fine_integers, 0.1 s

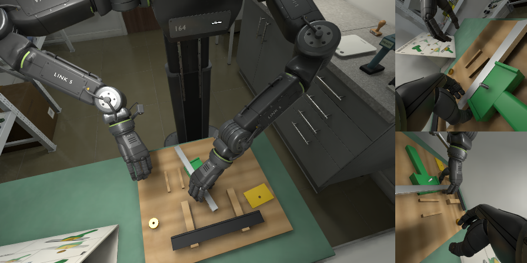R 444 -271 103, 23 -21 -95, 86 50 10, 38, tips 12 14 105, 17 65 106, 4 65 105, -11 65 102, -23 67 92. L 524 -108 32, 24 -1 -97, -19 98 -6, 32, tips 12 -17 104, 17 -61 105, 3 -61 105, -11 -62 102, -23 -63 92. Base. Camera 745 -173 613, -60 15 -79, 26 96 -2
44375,-27121,10322,14293,24414,-961,3776,1230,1423,10465,1747,6457,10559,369,6460,10517,-1054,6549,10169,-2306,6686,9179,52391,-10821,3250,-2929,28897,-538,3176,1247,-1700,10432,1707,-6141,10540,294,-6130,10506,-1057,-6237,10210,-2330,-6332,9169,0,0,0

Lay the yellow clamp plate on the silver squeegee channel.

44369,-27150,10317,14297,24415,-951,3769,1223,1443,10463,1745,6461,10557,371,6464,10514,-1052,6552,10165,-2309,6639,9178,52334,-10780,3762,-2931,28895,-537,3197,1265,-1640,10434,1805,-6137,10540,300,-6111,10501,-1054,-6263,10203,-2332,-6351,9169,1,4,0
